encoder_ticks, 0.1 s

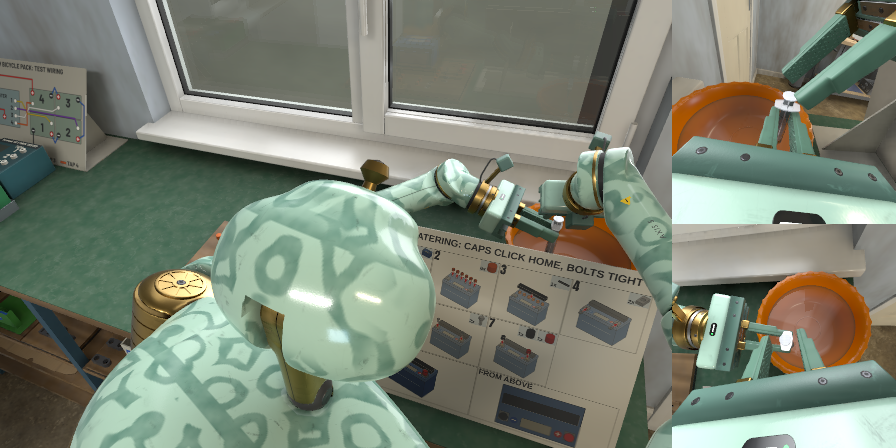R joints 107 8 -80 61 -127 76 -1, 724 23 210, 50 34 -79, 57 -82 0, 36. L joints 82 19 -56 50 -72 62 -90, 729 32 158, 27 -93 -26, -96 -28 0, 15. Torso joints 198. Base. Camera 22 -180 772, 50 57 -66, 71 -70 -8
3263,2142,1139,2748,600,2913,2031,36,2977,2262,1406,2622,1228,2752,1027,15,198,0,0,2048

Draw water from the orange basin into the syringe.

3253,2127,1138,2722,599,2898,2026,36,2977,2262,1407,2622,1228,2752,1027,0,198,0,0,2048
